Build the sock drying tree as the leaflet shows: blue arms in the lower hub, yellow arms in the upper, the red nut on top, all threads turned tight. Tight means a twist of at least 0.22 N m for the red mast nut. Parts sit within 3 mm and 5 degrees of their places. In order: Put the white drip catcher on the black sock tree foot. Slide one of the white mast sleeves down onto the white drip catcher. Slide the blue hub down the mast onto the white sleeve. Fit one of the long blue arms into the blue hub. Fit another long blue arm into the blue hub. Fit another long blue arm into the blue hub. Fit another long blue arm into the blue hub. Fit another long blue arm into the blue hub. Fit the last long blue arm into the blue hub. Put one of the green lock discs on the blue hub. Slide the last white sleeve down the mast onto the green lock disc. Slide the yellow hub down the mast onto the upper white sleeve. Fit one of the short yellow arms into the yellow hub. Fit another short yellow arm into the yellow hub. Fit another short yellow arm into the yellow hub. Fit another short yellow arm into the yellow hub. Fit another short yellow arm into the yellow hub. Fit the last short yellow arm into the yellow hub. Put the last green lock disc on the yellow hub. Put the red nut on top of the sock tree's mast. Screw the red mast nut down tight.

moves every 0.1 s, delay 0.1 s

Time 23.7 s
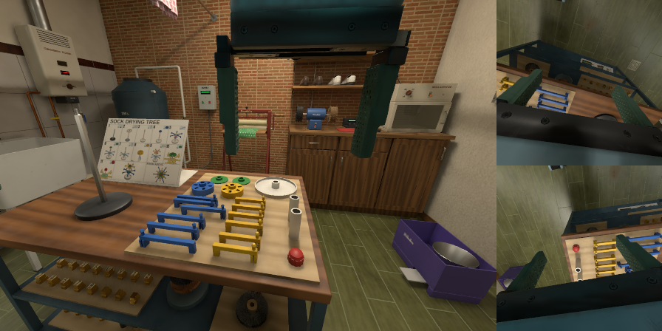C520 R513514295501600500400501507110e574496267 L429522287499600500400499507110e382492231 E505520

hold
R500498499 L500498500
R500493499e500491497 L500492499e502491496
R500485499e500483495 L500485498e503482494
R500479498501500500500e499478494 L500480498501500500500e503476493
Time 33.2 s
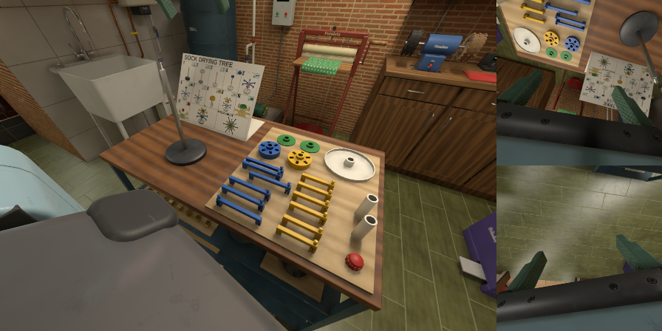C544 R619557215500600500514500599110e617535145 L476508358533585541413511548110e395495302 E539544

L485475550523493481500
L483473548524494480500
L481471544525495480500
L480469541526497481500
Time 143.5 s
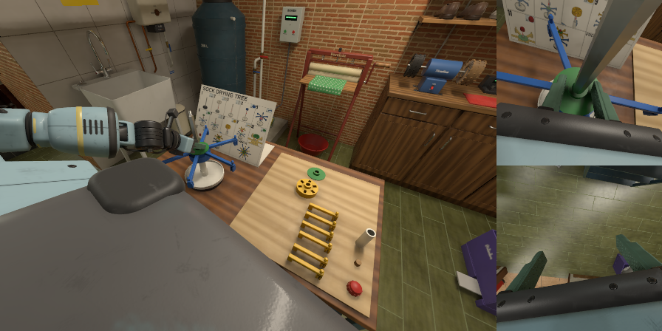C544 R631563231500600500514500599110e627542162 L452609390536565567588500452046e378541309 E539544

L497497495
L491492485
L488483475500502500500
L488474467500505500500
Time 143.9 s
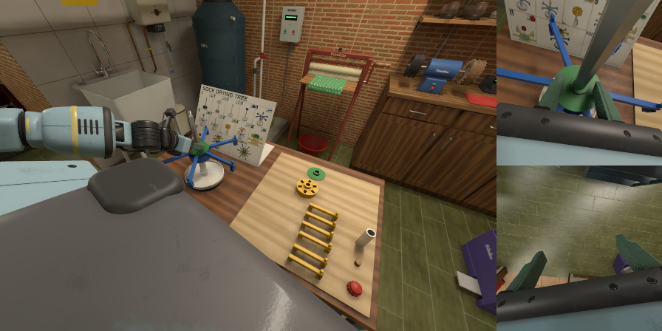C544 R631563231500600500514500599110e627542162 L450608387536565567588500452046e376539306 E539544

L503476467499507501500
L529488474499508501500
L548500480498509501500
L554504484498509501500
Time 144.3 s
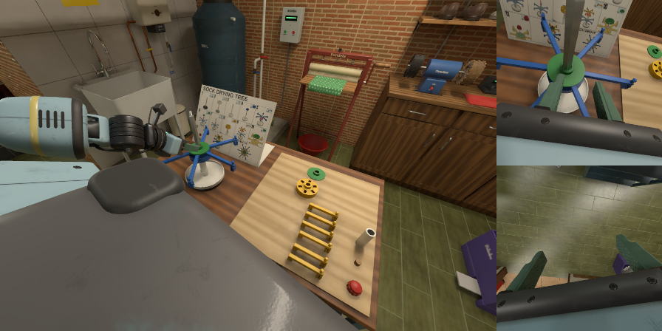C543 R631563231500600500514500599110e627542163 L453599375542566563583501444046e374532298 E539544

L554505484499508501500
L553505483500508501500
L553506481499509500500
L553506482499508500500
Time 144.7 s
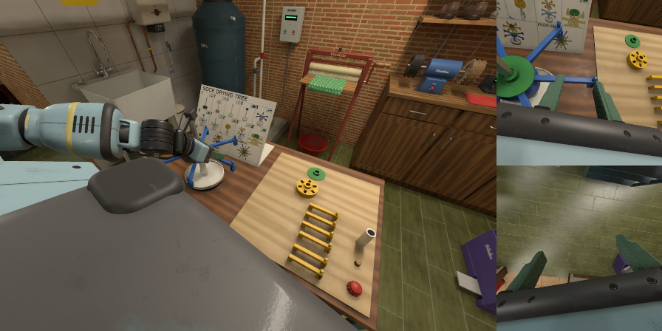C544 R631563231500600500514500599110e627542162 L479602367549567555574501433046e382545316 E539544

L553506481500508501500
L553506481500508501500
L552506480499509500500
L552507480499509500500e541528527
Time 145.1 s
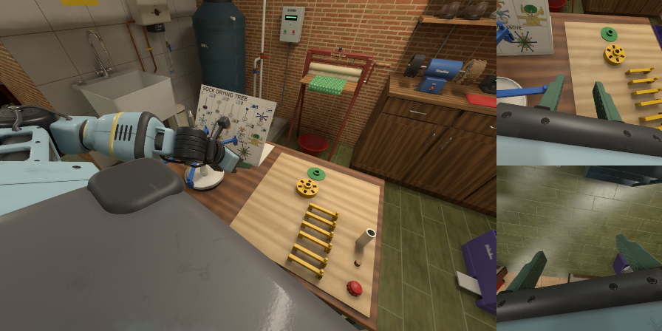C544 R631563231500600500514500599110e627542162 L502604359555568548566501425046e397560330 E539544

L551507479500508500507
L552507478500508499500
L551508478500508499500
L551507478500509500500
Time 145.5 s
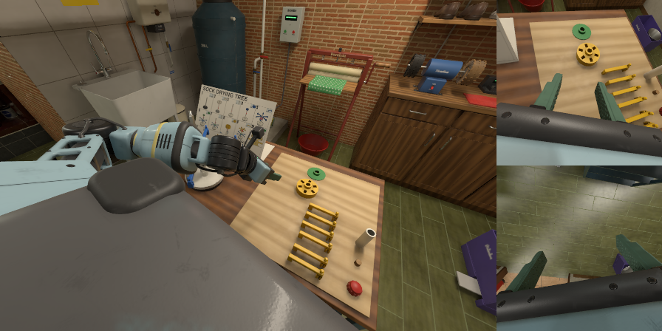C544 R631563231500600500514500599110e627542162 L521607352560568542557500418053e412569338 E539544

L550507477500509500500e549518510
L550508476500509499500e548515507
L550508476501509499500e547515503
L549508475501509499500e547514499
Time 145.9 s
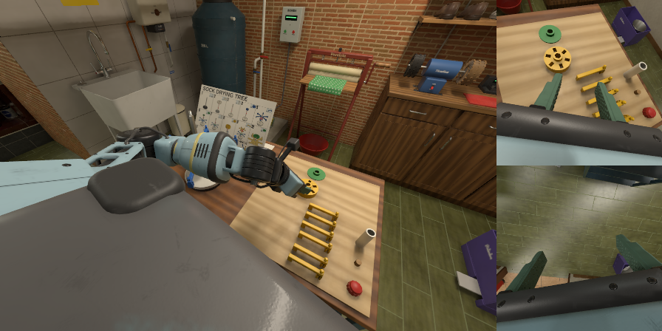C544 R631563231500600500514500599110e627542162 L546611341566568532544500410053e438579343 E539544

L548508474500508499500e546512497
L548509474500508499500e545511494
L548510474500509498500e544510492
L548511473501509498500e542509490
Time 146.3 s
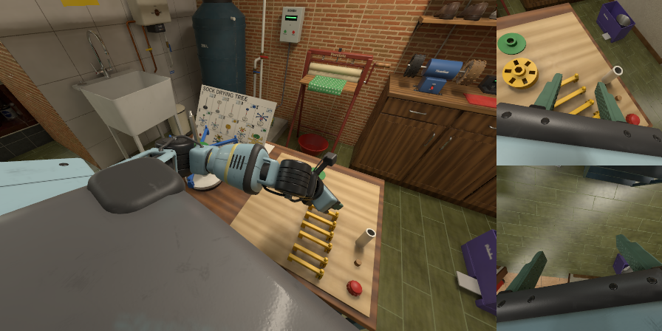C544 R631563231500600500514500599110e627542162 L568615330570567524532500405053e459584341 E539544

L546515474501509498500
L544516476501508498500
L536518479500507498500
L526515485500505499500
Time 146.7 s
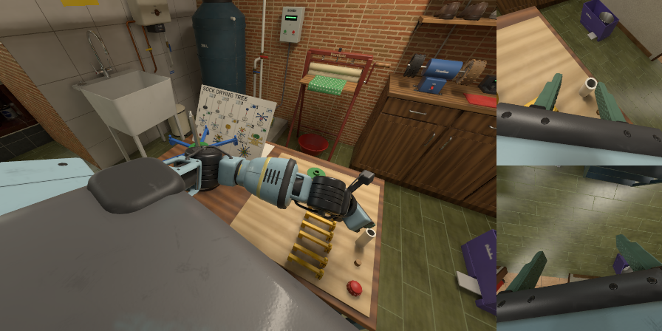C544 R631563231500600500514500599110e627542162 L588622320574565515520500402053e475588335 E539544

L515510492500503499500
L506504497
hold
hold
